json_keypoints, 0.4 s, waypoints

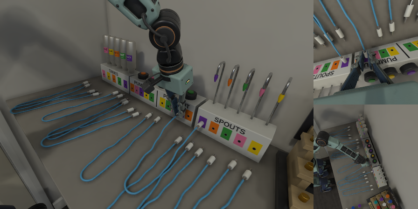R 619 -177 928, 38 0 -93, -1 100 0, 12. Base. Camera 220 -419 1227, 65 56 -52, 68 -74 6
{"arm": {"points": [573.7, -177.5, 1038.7, 619.0, -193.1, 927.5, 618.6, -160.7, 927.6]}, "base": [0.0, 0.0, 0.000]}

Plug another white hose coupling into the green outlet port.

{"arm": {"points": [572.8, -177.5, 1038.7, 618.1, -200.5, 927.5, 617.6, -153.2, 927.6]}, "base": [0.2, 0.0, 0.000]}
